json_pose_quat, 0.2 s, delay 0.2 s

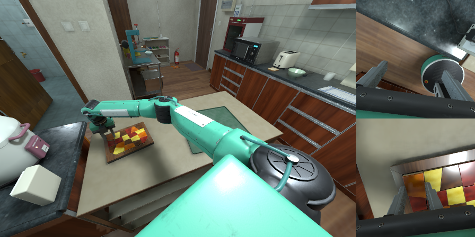R 733 0 866, 0 0 -100, -15 -99 0, 37. L 498 465 1057, 0 0 -100, 0 -100 0, 110. Base. Head -37 42. Camera 122 -48 1428, 59 -45 -67, -61 -79 0
{"right": {"position": [0.733, 0.000, 0.866], "rotation": [0.001, -0.997, 0.077, 0.000], "gripper": 0.037}, "left": {"position": [0.498, 0.465, 1.057], "rotation": [0.001, 1.000, 0.001, -0.001], "gripper": 0.110}, "base": [0.000, 0.000, 0.000], "head": [-0.654, 0.736]}

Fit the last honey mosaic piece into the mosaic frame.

{"right": {"position": [0.733, 0.000, 0.860], "gripper": 0.000}, "left": {"rotation": [0.001, 1.000, 0.001, 0.000]}}
